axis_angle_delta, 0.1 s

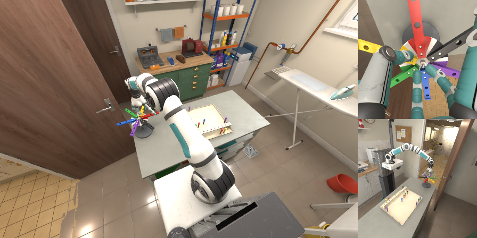R 714 177 246, 0 0 -100, -46 89 0, 30, tips 0 -24 146, 112 -36 130, 13 20 147, -13 17 147, -108 -35 134. Base. Camera 14 159 933, 58 -25 -78, -39 -92 0

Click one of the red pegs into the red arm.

position: -2.3 -5.9 -0.4; rotation: -0.02 0.03 -1.00 2.0; gripper: 3.1; thumb: 0.0 0.1 0.0; index: 0.1 0.0 -0.1; middle: 0.1 0.1 -0.1; ring: -0.1 0.1 0.0; little: -0.4 -0.1 -0.4
base: 0.0 0.0 0.0
